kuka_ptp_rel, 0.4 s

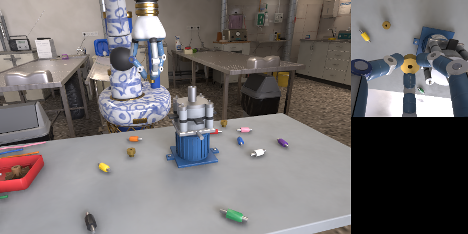R joints 15 11 29 101 -6 70 -53, 458 69 1050, 0 -1 -100, 36 93 -1, 20, tips 0 -17 146, 16 9 146, -16 9 146. Torso joints 495. Base. Camera 1085 -8 1160, -91 21 -36, 23 97 -3

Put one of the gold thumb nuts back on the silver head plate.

PTP_REL {A1 -5.13, A2 6.65, A3 4.71, A4 -5.25, A5 -4.44, A6 0.01, A7 10.10}
GRIP(5.1)
